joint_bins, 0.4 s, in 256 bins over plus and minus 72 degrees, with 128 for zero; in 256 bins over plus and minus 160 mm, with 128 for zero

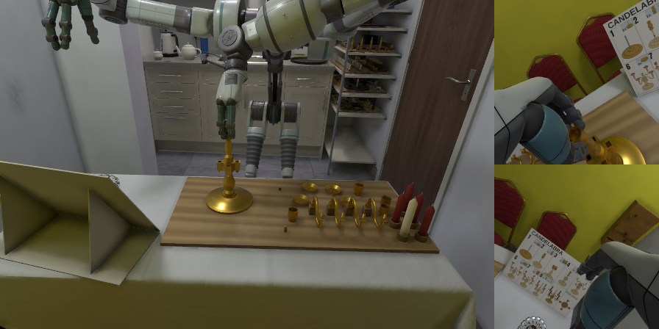R joints 33 97 14 113 89 -73 26, 604 -510 488, 0 0 -100, 100 0 0, 119, tips 21 -14 152, 30 130 154, 6 130 155. L joints 135 18 -113 120 63 -80 115, 619 -83 255, 0 2 -100, -99 -14 0, 18, tips 22 -39 152, 34 -78 154, 9 -77 154. Torso joints 452. Base. Camera 1419 96 565, -88 -14 -46, -16 99 1

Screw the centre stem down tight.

128 128 128 128 128 128 128 255 128 128 128 128 128 128 128 128 128 130 143 122 129 126 179 58 5 128 126 127 128 131 128 127 131 127 128 128 128 128
